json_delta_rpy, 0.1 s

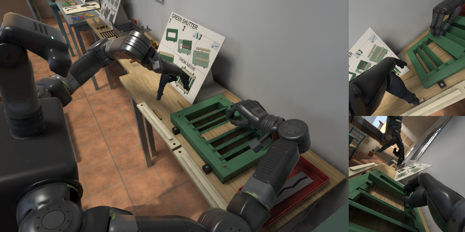R 642 -69 82, -2 63 -78, 1 78 63, 2, tips 14 37 125, 24 55 125, 7 54 125, -10 43 56, -22 42 51. L 515 118 134, 0 0 -100, -100 0 0, 96, tips 16 13 123, 23 -106 124, 6 -104 125, -10 -40 66, -22 -39 59. Base. Camera 222 -463 592, 34 67 -66, 87 -49 -5

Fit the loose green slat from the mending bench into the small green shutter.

{"right": {"position": {"x": -0.1, "y": -0.4, "z": -1.5}, "rotation": {"roll": 0.7, "pitch": -0.1, "yaw": -0.2}, "grip": 0.00}, "left": {"grip": 0.91, "thumb": {"thumb_x": -0.3, "thumb_y": -6.0, "thumb_z": 0.4}, "index": {"index_x": 0.3, "index_y": 4.9, "index_z": 0.7}, "middle": {"middle_x": 0.1, "middle_y": 7.0, "middle_z": 0.0}}}
